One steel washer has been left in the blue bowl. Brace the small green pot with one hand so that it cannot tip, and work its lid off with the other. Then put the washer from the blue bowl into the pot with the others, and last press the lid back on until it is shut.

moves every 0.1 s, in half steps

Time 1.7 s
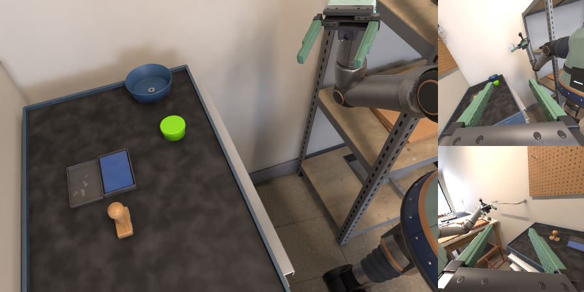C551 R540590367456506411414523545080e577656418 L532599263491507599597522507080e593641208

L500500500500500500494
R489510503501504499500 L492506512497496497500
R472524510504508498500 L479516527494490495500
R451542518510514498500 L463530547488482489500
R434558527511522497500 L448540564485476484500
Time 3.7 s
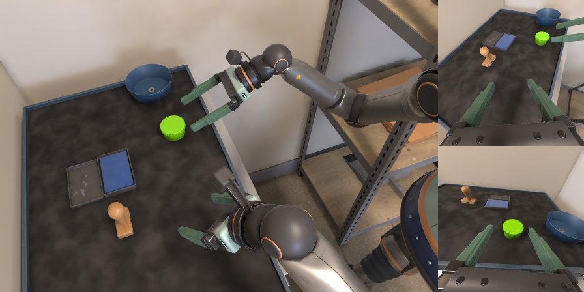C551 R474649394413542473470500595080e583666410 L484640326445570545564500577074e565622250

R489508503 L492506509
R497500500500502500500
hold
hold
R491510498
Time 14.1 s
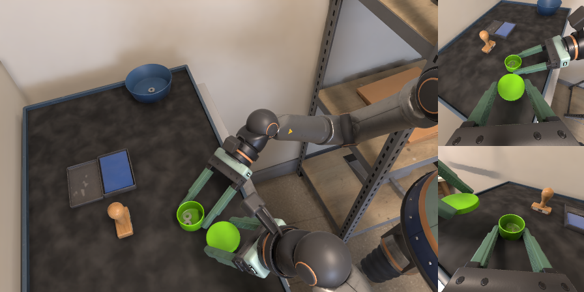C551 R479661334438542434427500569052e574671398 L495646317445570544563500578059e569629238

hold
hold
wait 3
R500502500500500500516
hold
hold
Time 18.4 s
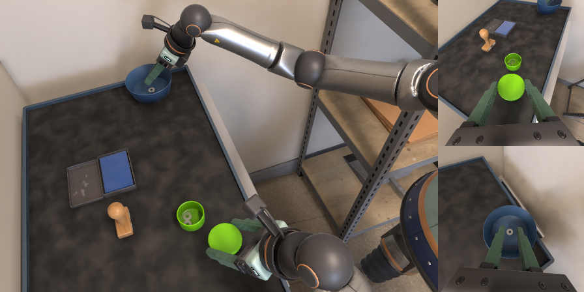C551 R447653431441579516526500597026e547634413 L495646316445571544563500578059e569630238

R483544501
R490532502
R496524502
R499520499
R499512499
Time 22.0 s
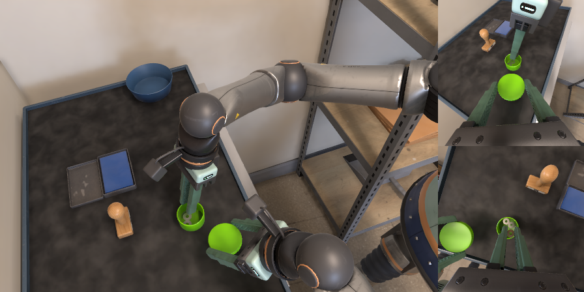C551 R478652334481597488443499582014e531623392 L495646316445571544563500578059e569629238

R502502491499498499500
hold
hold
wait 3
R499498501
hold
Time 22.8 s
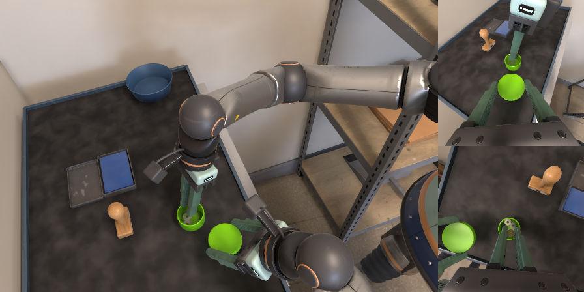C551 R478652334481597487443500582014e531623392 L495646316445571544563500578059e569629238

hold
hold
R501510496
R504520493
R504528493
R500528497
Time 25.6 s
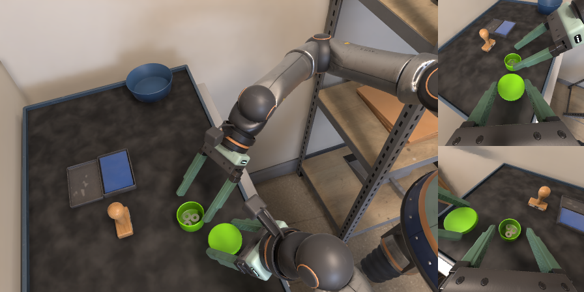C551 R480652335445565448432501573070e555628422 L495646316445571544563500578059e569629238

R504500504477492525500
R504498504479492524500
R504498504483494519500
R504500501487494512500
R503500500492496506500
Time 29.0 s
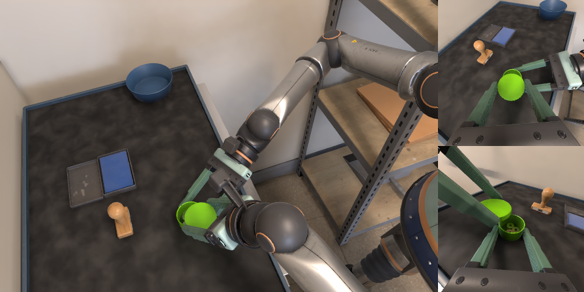C551 R479661334437542435428500569052e563631427 L482647329446571544563500578059e565623256

L468520533
L485530514
L495532503
L499526501
L500520500
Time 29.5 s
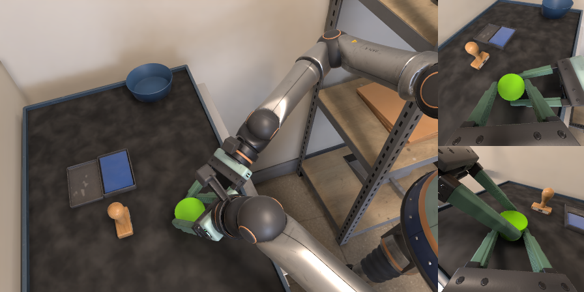C551 R479661334437542435428500569052e563630427 L477653334445571544563500578059e565623263

L501518499
L500526497
L499522501
L500522500
hold
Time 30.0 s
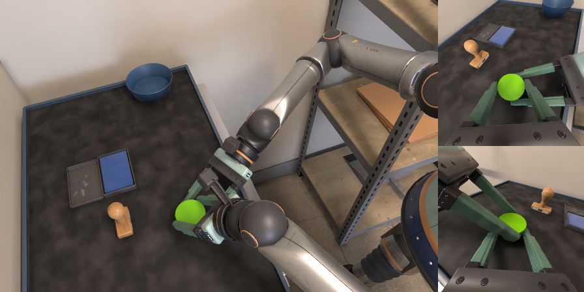C551 R479661334437542435428500569052e563631427 L477655334444570545563500578059e565625263

hold
L500516500
L500510500
L500504500
L500498500
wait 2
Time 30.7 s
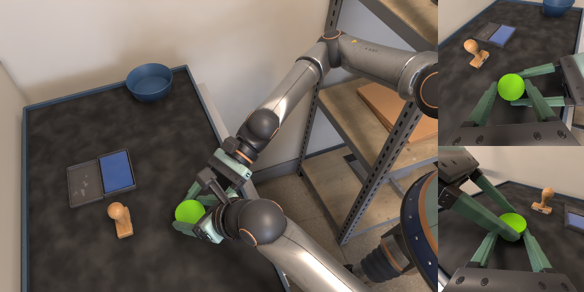C551 R479661334437542435428500569052e563630427 L477655334445571544563500578059e565624263

L501498501500500500500
hold
hold
L501500501500500500513
hold
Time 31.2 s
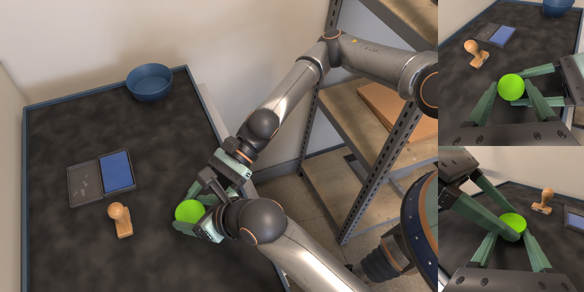C551 R479661334437542434428500569052e563630427 L478654334444570544563501578064e565624263

hold
hold
L499500499
hold
hold
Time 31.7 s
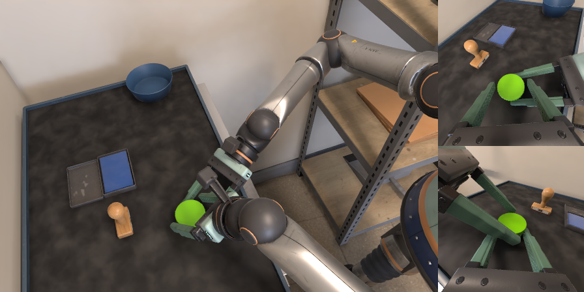C551 R479661334437542435428500569052e563630427 L477655334445571544563501578072e565624263

hold
L508478494
R499498501 L518454486
R499486507 L534438471
R496474520500502500500 L550434459501500499508e501500436
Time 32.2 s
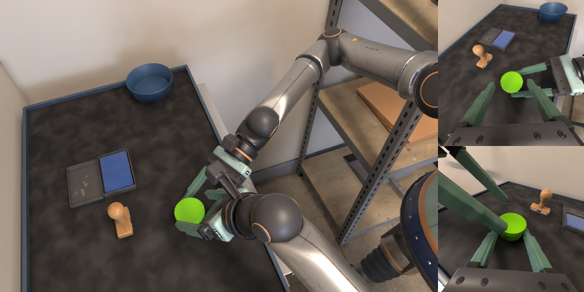C551 R478659335437542435428500569052e563629427 L483644330444570544562501578072e565622257

R490478542500510500500 L564436450e506504427
R485490565500520500500 L568444448
R481500585500524500500 L555456456
R479500593500524500500 L538470469
R477502592500524500500 L520486483
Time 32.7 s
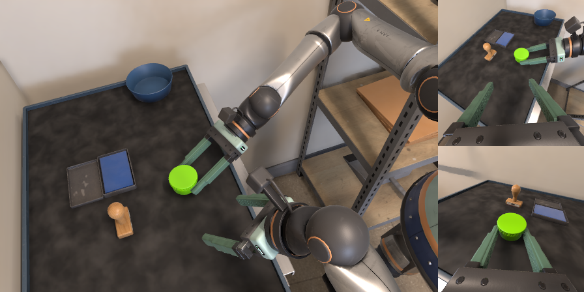C551 R474657355426542447442499581052e569617433 L497632319444570544562500578080e567622240

R479502581500522500500 L507496495
R484500569500518500500
R486500557499516499500
R489500549499514499500
R491502546500512500500e515504508
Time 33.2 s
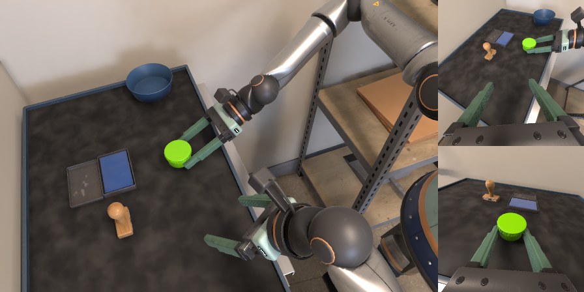C551 R470657371420543459454500589052e572604435 L497632318445571544563500578080e567622240

R490502545500512500500e517510507 Le500498500
R488500556499514501500e519508509
R485502575500520500500e522504509 Le501502499
R485502580500522500500e519504509
R486500567500518500500e516500506
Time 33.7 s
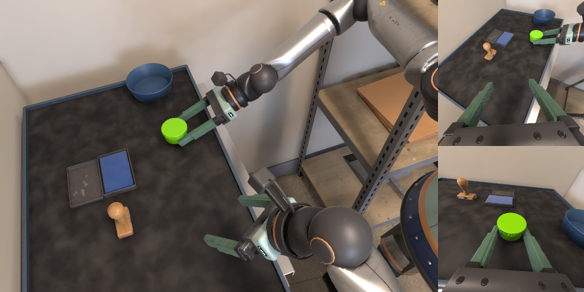C551 R467657387414542470467500594052e577606437 L497632318445571544563500578080e567622240

R490502545500512500500e506502502
R496500520
hold
hold
hold
hold
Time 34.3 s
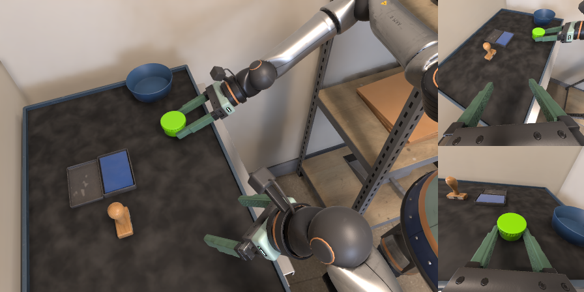C551 R466657393413542475472500596052e578606437 L497632318445571544563500578080e567622240

R500510500
R500518500
R499518501e501526501 Le501500499
R499518499e503528500 Le501500499
R500510497
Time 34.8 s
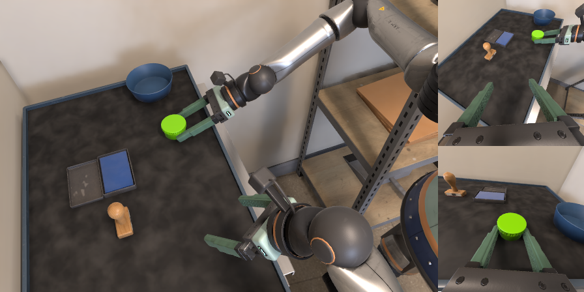C551 R465660393412541475472499596052e578611437 L497632318445571544563500578080e567622240

hold
hold
hold
R501510499500500497520
L500500500
hold
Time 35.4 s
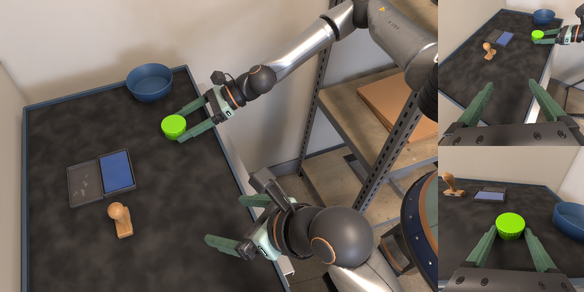C551 R465660394412541476473500596065e579611437 L497632319445571544563500578080e567622240

hold
R505506491501498499509
R511492497
R520476499
R530454508501498496500
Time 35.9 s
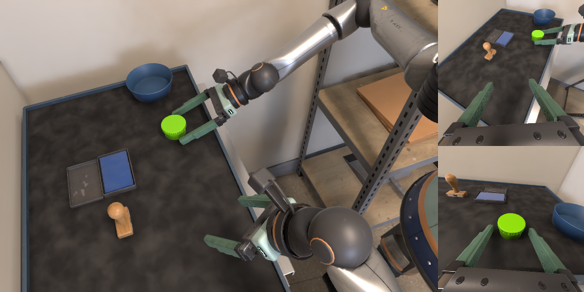C551 R467658394413542475473500596080e581610438 L497632318445571544563500578080e567622239

R538444512501500493500
R542444513505500486500
R545446513507500480500
R540456509506498481500
R530466505505498486500e524494503
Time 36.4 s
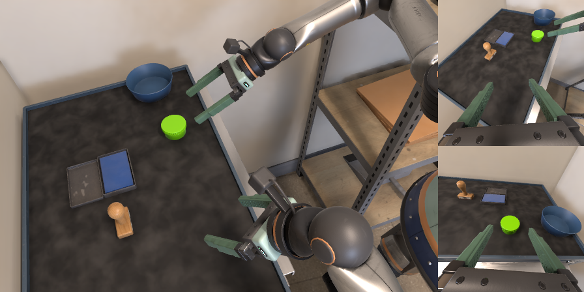C551 R478644397419554477473499596080e592601439 L497632318445571544563500578080e567622239

R517482502502498491500e510504501
R507494501e507500501
Re503496500
hold
hold
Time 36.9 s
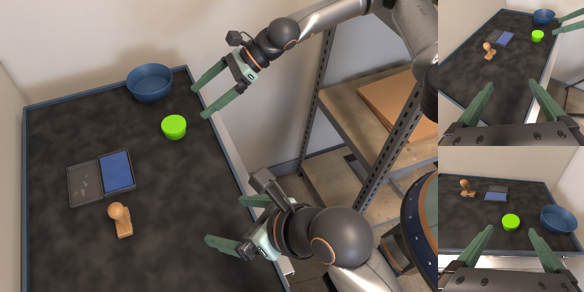C551 R481642397421557477472499596080e594601440 L497632318445571544563500578080e567622239

hold
hold
hold
hold
hold
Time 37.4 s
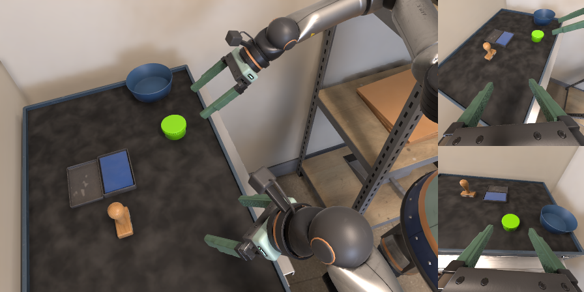C551 R481642397421557477472499596080e594601440 L497632318445571544563500578080e567622240

hold
hold
hold
hold
hold
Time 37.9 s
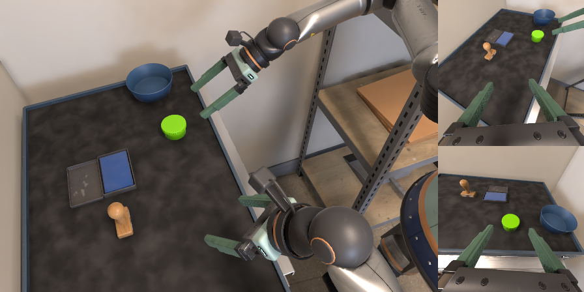C551 R481642397421557477472499596080e594601440 L497632318445571544563500578080e567622240

done
